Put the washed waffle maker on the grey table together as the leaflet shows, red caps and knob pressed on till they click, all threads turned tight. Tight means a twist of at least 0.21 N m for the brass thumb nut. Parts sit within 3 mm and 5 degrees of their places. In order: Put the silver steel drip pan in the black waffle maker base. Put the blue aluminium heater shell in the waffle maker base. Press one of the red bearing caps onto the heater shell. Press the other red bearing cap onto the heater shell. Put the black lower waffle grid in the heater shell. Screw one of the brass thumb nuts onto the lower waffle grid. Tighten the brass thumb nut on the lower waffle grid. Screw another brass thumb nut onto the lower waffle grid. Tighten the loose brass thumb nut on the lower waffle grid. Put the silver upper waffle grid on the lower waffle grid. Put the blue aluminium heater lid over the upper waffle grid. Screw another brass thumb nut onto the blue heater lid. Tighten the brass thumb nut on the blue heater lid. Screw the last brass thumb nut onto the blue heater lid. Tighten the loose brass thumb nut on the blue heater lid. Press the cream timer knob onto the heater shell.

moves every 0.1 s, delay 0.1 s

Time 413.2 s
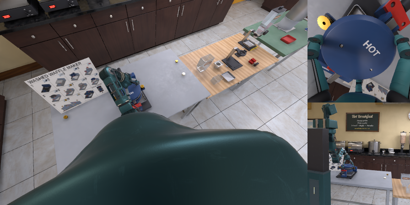C565 R451664352502600500427501431148t500406647i581547646m419547646e470630287

R500474499i462467508m536470509e500479501
R500478500i462467508m536470509e500480500
R500479500i462467508m536470509e500480500
R501478500i462467508m536470509e500480500
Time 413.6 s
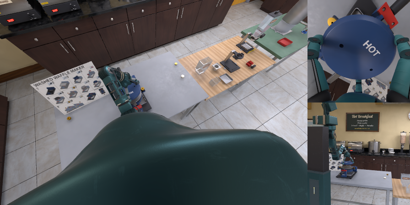C565 R451662352502600500427501431148t500406647i581547646m419547646e470630288

R501478499i462467508m536470509e501480499
R500477499i462467508m536470509e500479500
R500478499i463467508m535470509e500479500
R500483500i463467508m535470509e501480499
